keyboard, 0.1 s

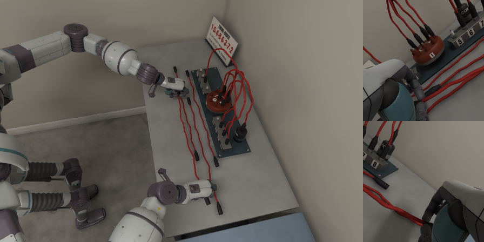R 98 977 238, 28 96 -3, 94 -27 21, 0, tips 23 46 133, 27 71 135, 9 56 78. L -18 986 780, 13 98 13, -97 15 -16, 0, tips 23 -48 132, 28 -72 135, 9 -56 79. Base. Camera 1835, 0 85 53, 100 0 0

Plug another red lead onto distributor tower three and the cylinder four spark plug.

R> r9 w16 i5 l2 L> d1 r8 w13 k3 e1 l3
